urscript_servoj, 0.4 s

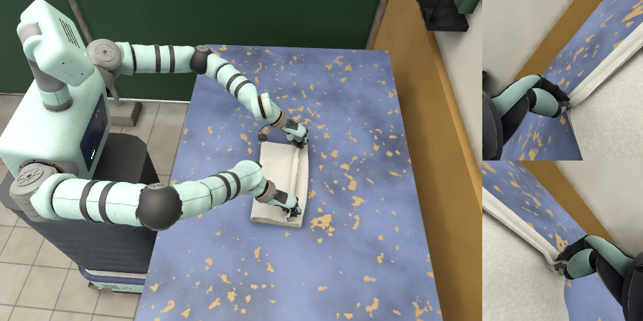R joints 114 37 -119 82 -140 58 -90, 678 -113 29, 14 -3 -99, 97 -20 15, 0, tips 14 38 102, 18 44 104, 5 49 105. L joints 78 41 -60 75 57 -69 74, 710 132 31, 16 -1 -99, -99 6 -16, 0, tips 14 -39 102, 18 -47 105, 4 -40 101. Torso joints 167. Base. Camera 612 -588 979, -8 56 -82, 100 8 -4
servoj([1.9812, 0.6515, -2.0734, 1.4284, -2.4350, 1.0123, -1.5683]) # right
rq_move(255) # right
set_thumb([0.014, 0.038, 0.102]) # right
set_index([0.018, 0.044, 0.104]) # right
set_middle([0.005, 0.049, 0.105]) # right
servoj([1.3576, 0.7159, -1.0517, 1.3163, 0.9904, -1.1975, 1.2935]) # left
rq_move(255) # left
set_thumb([0.014, -0.039, 0.102]) # left
set_index([0.018, -0.047, 0.105]) # left
set_middle([0.004, -0.040, 0.101]) # left
set_torso([0.167])
set_base([0.000, 0.000, 0.0000])

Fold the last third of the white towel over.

servoj([1.9810, 0.6489, -2.0721, 1.4211, -2.4301, 1.0109, -1.5737]) # right
rq_move(219) # right
set_thumb([0.012, 0.026, 0.105]) # right
set_index([0.018, 0.052, 0.106]) # right
set_middle([0.004, 0.051, 0.105]) # right
servoj([1.3593, 0.7139, -1.0511, 1.3092, 0.9909, -1.1933, 1.2880]) # left
rq_move(215) # left
set_thumb([0.012, -0.026, 0.105]) # left
set_index([0.017, -0.051, 0.105]) # left
set_middle([0.004, -0.053, 0.106]) # left
